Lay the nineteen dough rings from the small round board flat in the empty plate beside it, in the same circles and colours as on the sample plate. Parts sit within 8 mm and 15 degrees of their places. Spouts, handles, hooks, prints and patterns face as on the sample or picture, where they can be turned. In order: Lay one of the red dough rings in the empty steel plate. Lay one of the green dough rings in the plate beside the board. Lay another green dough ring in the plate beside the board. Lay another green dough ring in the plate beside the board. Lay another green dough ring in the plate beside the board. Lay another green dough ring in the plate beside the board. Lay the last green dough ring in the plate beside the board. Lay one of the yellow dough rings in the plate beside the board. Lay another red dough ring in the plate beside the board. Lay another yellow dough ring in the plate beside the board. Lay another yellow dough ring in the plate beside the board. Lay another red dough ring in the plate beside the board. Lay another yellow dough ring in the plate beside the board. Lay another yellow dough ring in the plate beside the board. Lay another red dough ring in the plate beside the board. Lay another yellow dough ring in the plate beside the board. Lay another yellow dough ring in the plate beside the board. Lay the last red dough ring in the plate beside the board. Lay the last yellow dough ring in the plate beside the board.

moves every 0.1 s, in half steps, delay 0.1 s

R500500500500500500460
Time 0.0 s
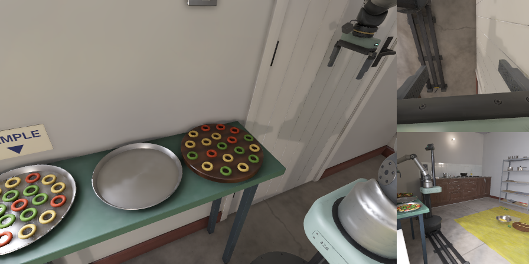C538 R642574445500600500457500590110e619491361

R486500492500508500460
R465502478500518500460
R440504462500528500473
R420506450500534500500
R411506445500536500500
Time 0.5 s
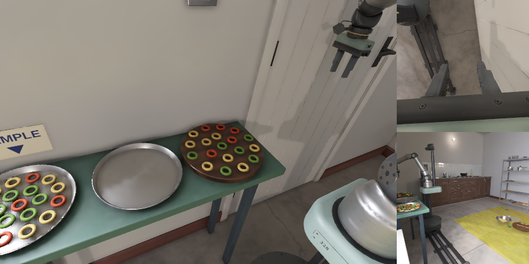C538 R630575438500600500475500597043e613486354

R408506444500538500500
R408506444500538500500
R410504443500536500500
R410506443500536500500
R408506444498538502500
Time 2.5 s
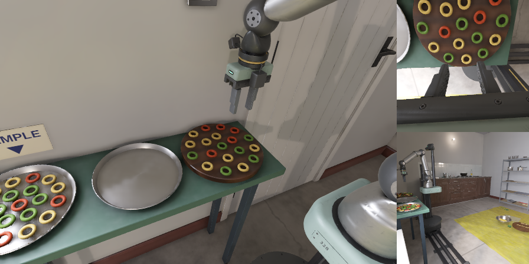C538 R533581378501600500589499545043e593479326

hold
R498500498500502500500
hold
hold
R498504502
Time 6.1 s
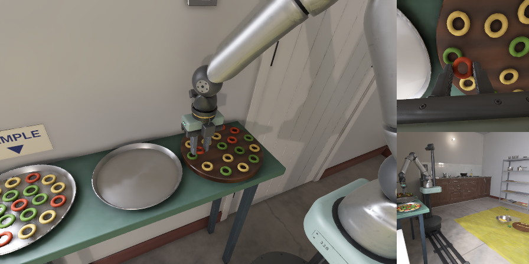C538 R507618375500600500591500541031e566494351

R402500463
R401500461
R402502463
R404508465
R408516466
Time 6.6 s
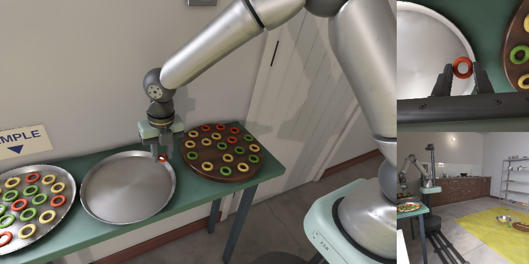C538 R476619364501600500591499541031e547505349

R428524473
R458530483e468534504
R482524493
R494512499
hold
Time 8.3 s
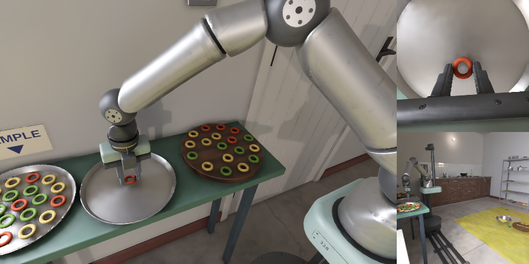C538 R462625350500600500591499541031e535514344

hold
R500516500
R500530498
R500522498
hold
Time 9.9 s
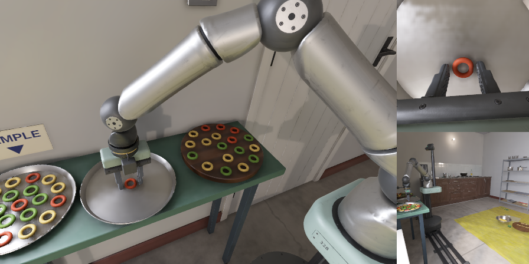C538 R461627350500600500591500541042e535515343

R532458521
R555462533
R569476542
R578490549e554464527
R580498550
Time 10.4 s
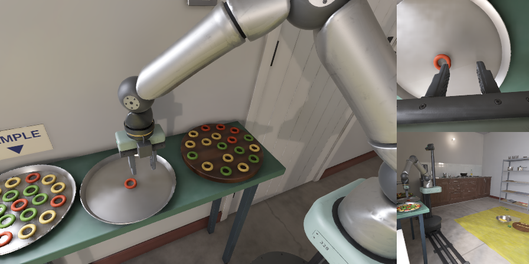C538 R472619357500600500591500541042e544506345

R581500552
R578502549
R578504549
R574506547
R562508539
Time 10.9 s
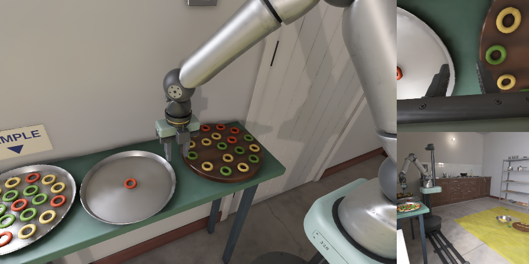C538 R494619371500600500591500541042e557498351

R541514525
R521512512
R507506505
hold
hold
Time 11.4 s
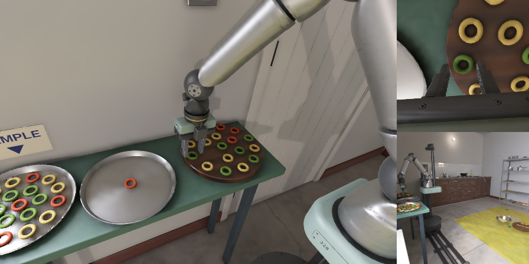C538 R504622377500600500591500541042e562497353

hold
R500514500
R500524500
R500518500
hold
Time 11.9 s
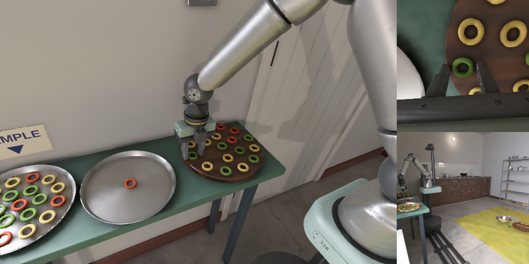C538 R504625377500600500591500541042e560498354

hold
hold
R500500500500500500488
hold
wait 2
R498492500
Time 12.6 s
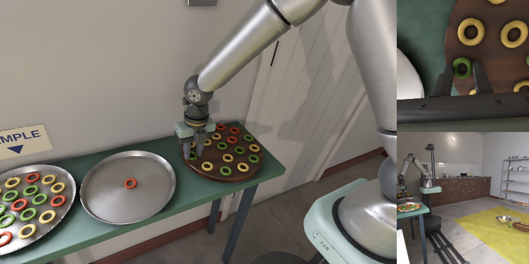C538 R504625377500600500591500541030e560499354

R496476499
R478468492e507492495
R447472479
R422482472
R410490464
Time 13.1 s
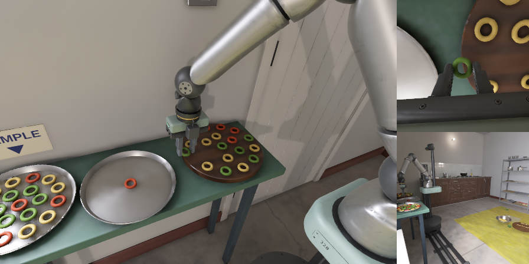C538 R496619374500600500591500541030e560498353

R406498464
R404502463
R406508464e444544494
R412516465e446550496
R432524474
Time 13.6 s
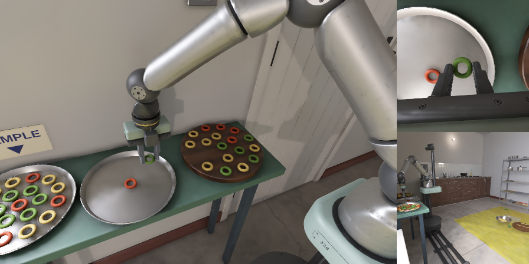C538 R468620363501600500591499541030e542510349

R460530483
R483524495
R494512499
hold
hold
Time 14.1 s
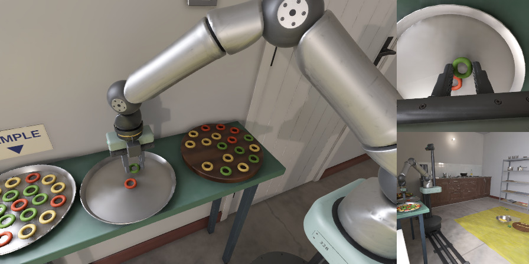C538 R462625361501600500591499541030e537516349

hold
R500516502
R500530502
R502524500
hold
R500500500
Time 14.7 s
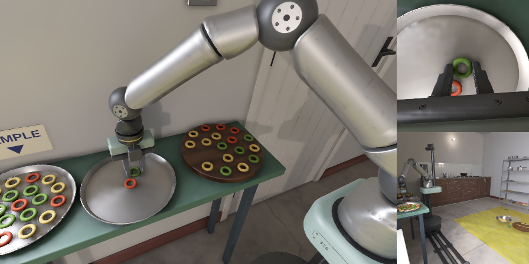C538 R463629361500600500591500541030e535518349

hold
hold
R500500500500500500512
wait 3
R500498500
R500484500
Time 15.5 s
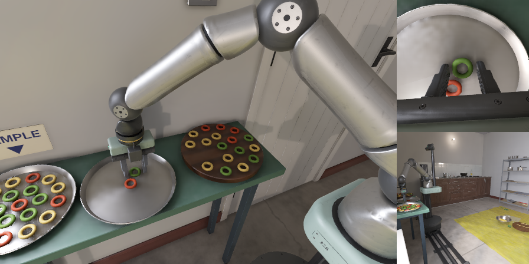C538 R463629361500600500591500541042e535518349

R506466501500498500500
R531456500500488500500
R559458501500476500500
R582472503500468500500
R596486503500464500500
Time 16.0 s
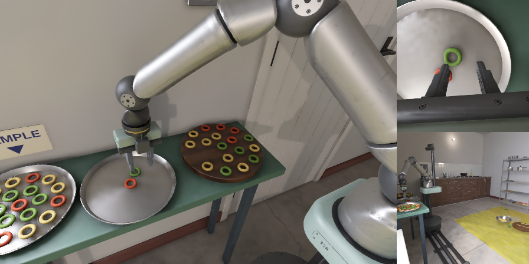C538 R469620361500600500587500549042e542509349

R602496502500464500500e567452512
R602500502500464500500
R602500502500464498500
R602500502500464498500
R602500502500464498500
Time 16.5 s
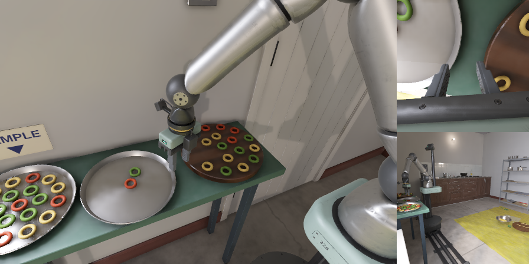C538 R497619362499600501565500576042e561496350

R602500502500464498500
R598504500500464500500
R588508502500466500500e553482500
R565512502500472498500
R539514503500482498500
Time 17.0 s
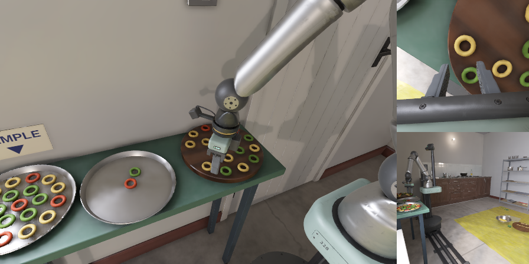C538 R524620362499600500535500594042e577488349

R518510499
R506504499500498500500
hold
hold
R498512500
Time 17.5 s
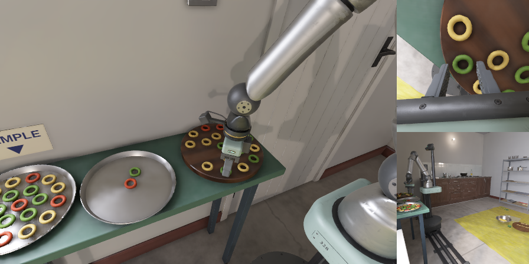C538 R529622362500600500527500596042e579488349

R498522502
R498516502
hold
hold
hold
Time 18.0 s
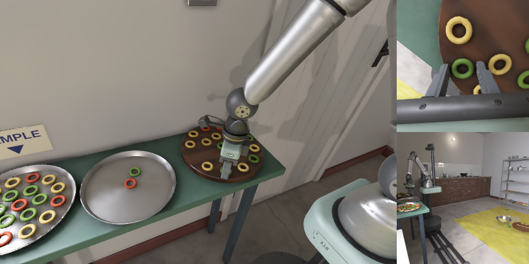C538 R529625362500600500527500596042e577489351

R500500500500500500488
hold
hold
hold
R500492498
R496476499
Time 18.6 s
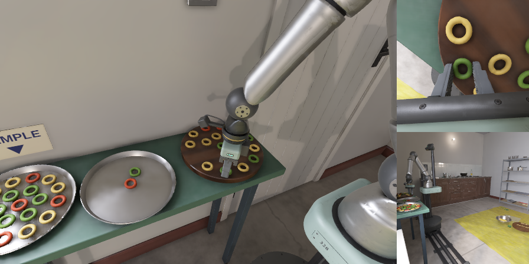C538 R529625362500600500527500596030e577489351

R475468496
R442472492
R415482489
R400492488
R396498485
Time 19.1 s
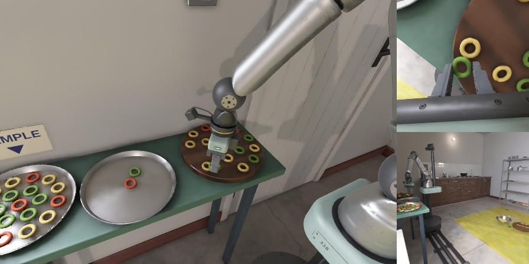C538 R515618360500600500527500596030e571491350

R394500485e438538519
R394500487500500500500
R396502487
R399508484
R404516487
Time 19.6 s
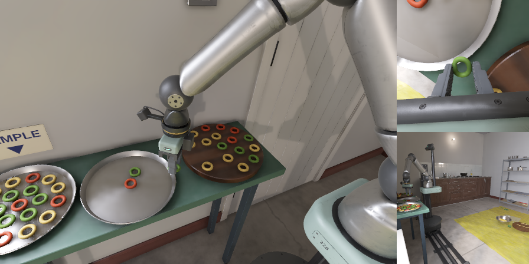C538 R489618357500600500527500596030e557500353

R423524492
R454530494
R481526497
R494512499
hold
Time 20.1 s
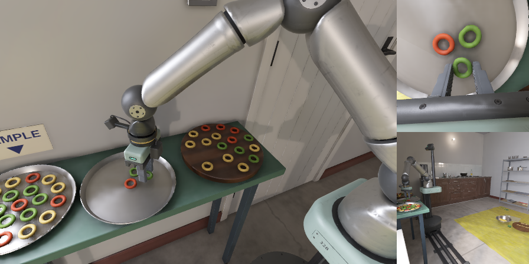C538 R471625355500600500527500596030e543511353

hold
R500516500
R500530500
R500522500
hold
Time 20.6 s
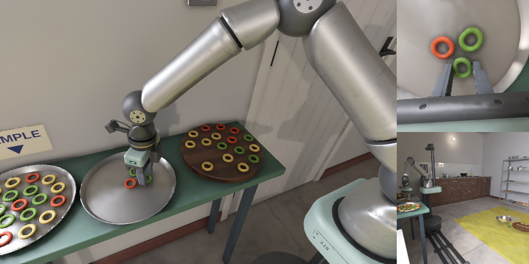C538 R471628355500600500527500596030e542513354

hold
R500500500500500500512
hold
hold
hold
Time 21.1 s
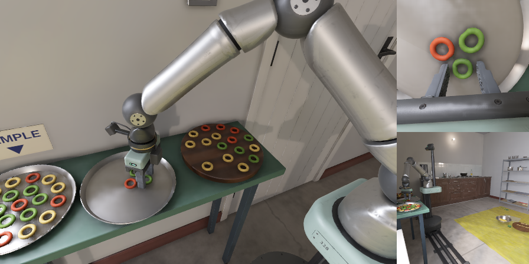C538 R471629355500600500527500596042e542513354

R500498500
R500484500e509494506
R505466503
R528458517
R552458531
R573472544
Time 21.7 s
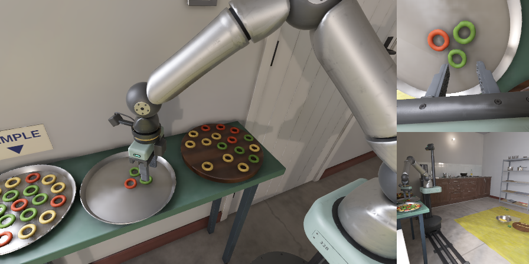C538 R475622357500600500527500596042e546509354

R583486552
R587496555
R589500555e560474519
R589500555
R587500555
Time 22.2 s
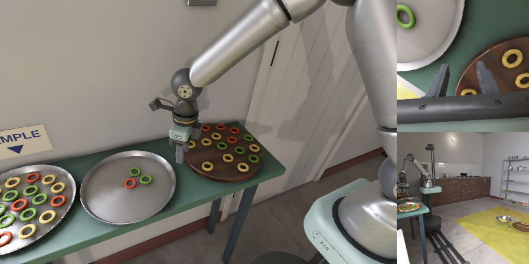C538 R499619372500600500527500596042e563499358

R587500555
R587502555
R585504552
R576506549e548494516
R557512536
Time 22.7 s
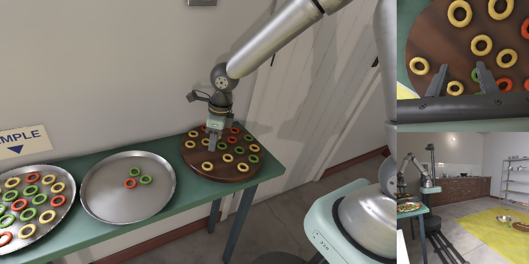C538 R523619386500600500527500596042e578494361

R535516522
R514510510
R507504503
hold
hold
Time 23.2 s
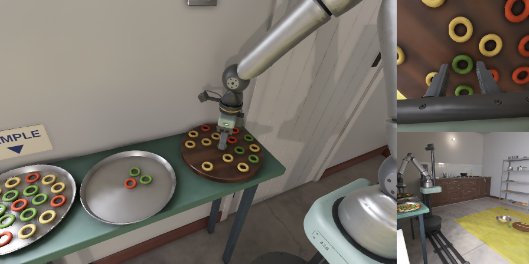C538 R530622390500600500527500596042e582494363

R498512500
R498524500
R498518500
hold
hold
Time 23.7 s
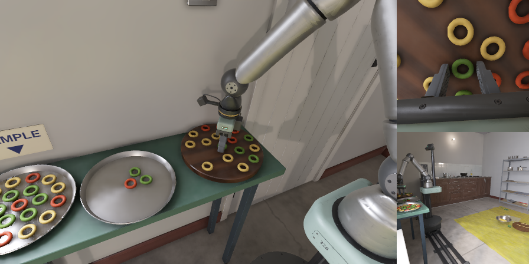C538 R529625390500600500527500596042e581496365

hold
R500500498500500500488
hold
R500500500
hold
R500492500
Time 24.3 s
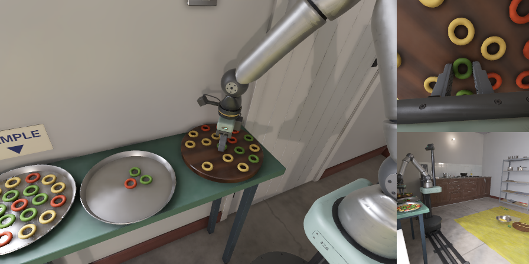C538 R529625390500600500527500596030e581496365

R498478498
R483468487500506500500
R457470467500516500500
R438480450500524500500
R426490442500528500500
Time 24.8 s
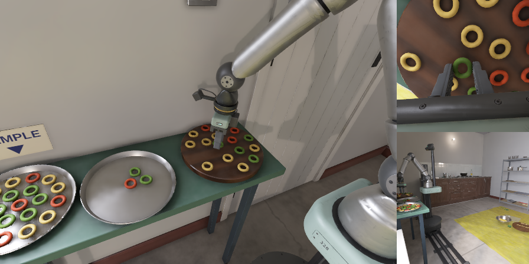C538 R523619385500600500535500594030e580493361

R424496439500530500500
R424500439500532500500e450512483
R422500439500532500500
R422502439498532500500
R424500439498530502500
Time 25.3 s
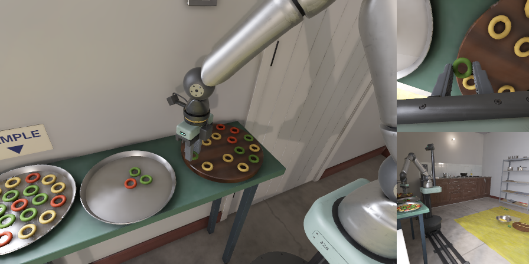C538 R500618367501600500563500577030e563496353

R424500441500530502500
R422500439500532500500
R422504439500532500500
R426508442500532500500e449528475
R431516444500532500500
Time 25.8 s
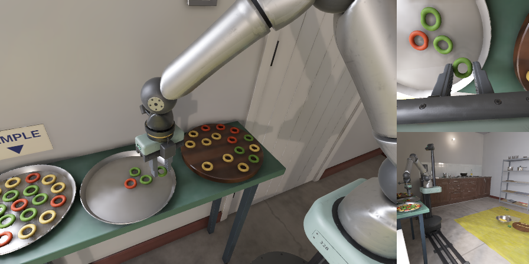C538 R478619350500600500584500555030e548502345

R447524457500526502500
R469530473500518502500
R486524490500510500500
R494510499500504500500
R500502500
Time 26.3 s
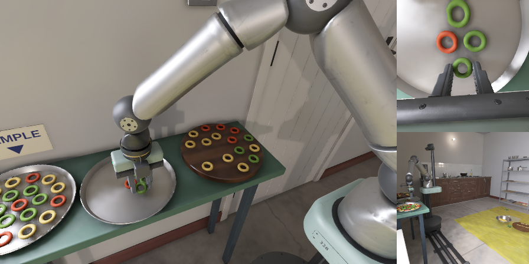C538 R470625344501600500591499542030e540508341

hold
hold
hold
R500516500
R500530500
R500524500
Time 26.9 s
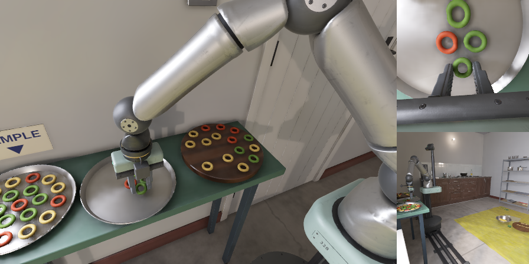C538 R470626344500600500591500541030e539509341

hold
hold
hold
R500500500500500500512
hold
hold
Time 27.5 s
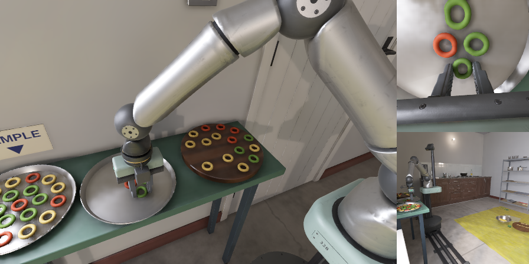C538 R470629344500600500591500542041e538510341

hold
R500490502
R502472502
R516460509500506500500
R543456525500512500500
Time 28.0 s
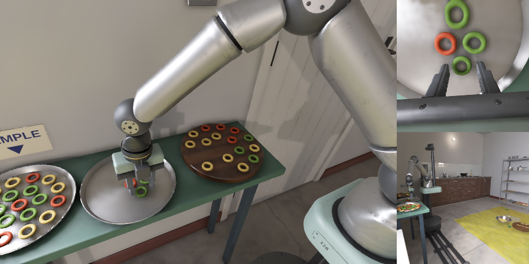C538 R471625344500600500591500541042e539509341

R568464540500518500500
R586480549500524500500e560456515
R593494554500526500500
R594498556500524500500
R593500554500524500500
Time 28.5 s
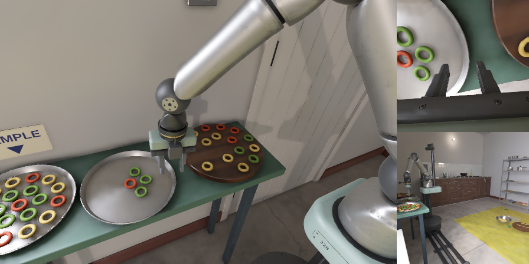C538 R492619357500600500598500522042e554497343

R596502556500526500500
R596500556500526498500
R595500554500524498500
R595500554500524500500e551484513
R595500554500526500500
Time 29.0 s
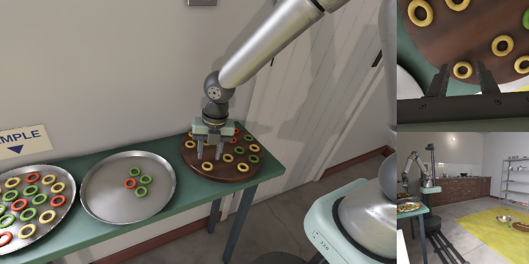C538 R519619372500600500600500498042e568490345

R591502554500526498500
R587504551500524498500
R573510544500522500500
R550516529500516500500
R527514515500508500500
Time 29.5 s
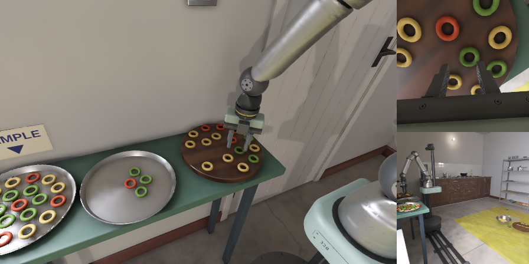C538 R541620385500600500597500475042e578487348

hold
hold
hold
R500500502
R500508500
